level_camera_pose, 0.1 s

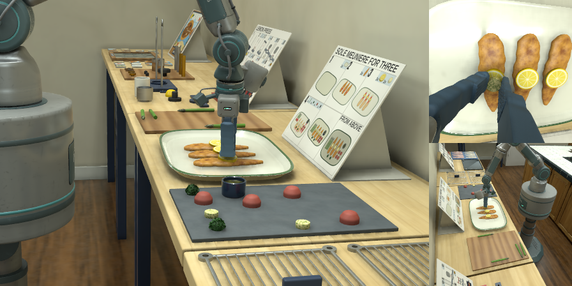R 46 391 1491, 2 99 15, 9 -15 98, 22. Base. Camera 430, 1 25 97, 100 -3 0
R511598623502599515509485598022 B500500500

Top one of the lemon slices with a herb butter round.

R511598623502599515509485598016
